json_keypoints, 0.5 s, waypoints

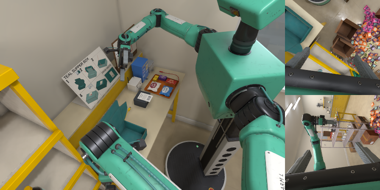R 524 -77 1464, 2 99 -16, 27 -16 -95, 110. L 553 347 1385, 0 0 -100, 0 100 0, 110. Base. Camera 446 530 1931, 0 -69 -73, -100 7 -6
{"right": {"points": [522.3, -195.7, 1483.9, 506.9, -66.8, 1525.9, 542.0, -87.9, 1402.6]}, "left": {"points": [553.1, 346.9, 1505.2, 552.9, 411.6, 1385.0, 552.9, 281.6, 1385.3]}, "base": [0.0, 0.0, 0.000]}

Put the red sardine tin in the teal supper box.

{"right": {"points": [538.1, -294.5, 1428.0, 653.9, -228.3, 1456.9, 566.0, -169.3, 1381.5]}, "left": {"points": [552.7, 346.6, 1505.4, 552.6, 411.4, 1385.2, 552.6, 281.4, 1385.5]}, "base": [-0.1, 0.0, 0.000]}
